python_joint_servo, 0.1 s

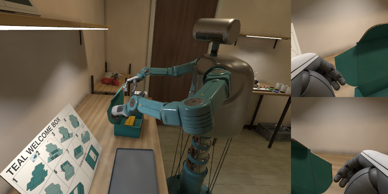R joints 54 49 -55 91 91 -40 28, 549 -155 178, -11 72 -69, 99 16 1, 28, tips 15 25 124, 21 69 126, 4 69 125. L joints 77 72 -92 116 58 -28 76, 487 228 170, 5 -60 -80, -100 -9 1, 32, tips 15 -22 125, 21 -69 126, 4 -69 126. Torso joints 376. Base. Camera 245 977 611, 15 -92 -38, -98 -19 7
right.servo_j([0.944, 0.856, -0.954, 1.586, 1.593, -0.704, 0.490])
right.gripper.move(0.028)
right.move_thumb(0.015, 0.025, 0.124)
right.move_index(0.021, 0.069, 0.126)
right.move_middle(0.004, 0.069, 0.125)
left.servo_j([1.352, 1.256, -1.600, 2.016, 1.019, -0.491, 1.325])
left.gripper.move(0.032)
left.move_thumb(0.015, -0.022, 0.125)
left.move_index(0.021, -0.069, 0.126)
left.move_middle(0.004, -0.069, 0.126)
torso.move(0.376)
base.move(0.000, 0.000, 0.000)

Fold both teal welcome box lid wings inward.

right.servo_j([0.935, 0.776, -0.916, 1.458, 1.669, -0.680, 0.433])
right.gripper.move(0.029)
right.move_index(0.021, 0.069, 0.125)
left.servo_j([1.370, 1.255, -1.652, 1.870, 1.425, -0.301, 0.976])
left.gripper.move(0.029)
left.move_thumb(0.015, -0.024, 0.124)
left.move_index(0.021, -0.069, 0.125)
left.move_middle(0.004, -0.068, 0.125)
